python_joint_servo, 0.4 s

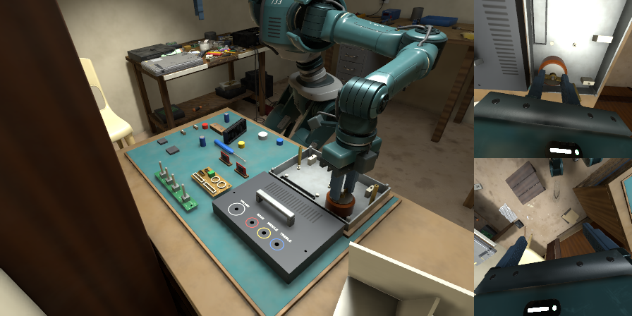R joints 140 51 -110 113 -55 97 -121, 357 -215 307, 0 0 -100, 0 100 0, 110. L joints 102 113 -102 84 -94 88 -104, 203 684 68, 1 0 -100, -96 -26 -1, 31. Torso joints 355. Base. Camera 501 1058 477, -16 -80 -58, -97 24 -6
right.servo_j([2.440, 0.897, -1.915, 1.976, -0.953, 1.699, -2.116])
right.gripper.move(0.110)
left.servo_j([1.782, 1.978, -1.781, 1.464, -1.647, 1.539, -1.808])
left.gripper.move(0.031)
torso.move(0.355)
base.move(0.000, 0.000, 0.000)

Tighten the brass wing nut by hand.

right.servo_j([2.437, 0.900, -1.917, 1.982, -0.958, 1.694, -2.115])
left.servo_j([1.788, 1.981, -1.790, 1.466, -1.650, 1.533, -2.363])
left.gripper.move(0.022)
torso.move(0.358)
